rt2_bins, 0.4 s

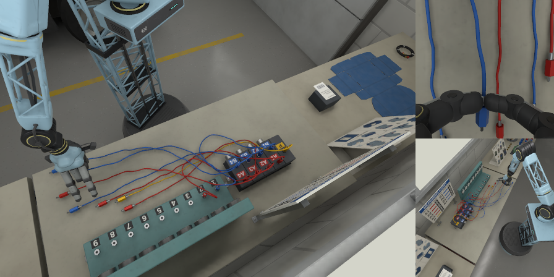R 279 -624 70, 14 -8 -99, 78 -60 16, 0, tips 0 -14 158, 30 117 163, 0 9 160, -30 114 166. Base. Camera 796 -588 907, -19 40 -89, 84 54 6

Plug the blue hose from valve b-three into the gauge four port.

0 145 136 151 146 91 87 255 128 130 127 128 128 128 128 125 126 128 127 129 128 128 128
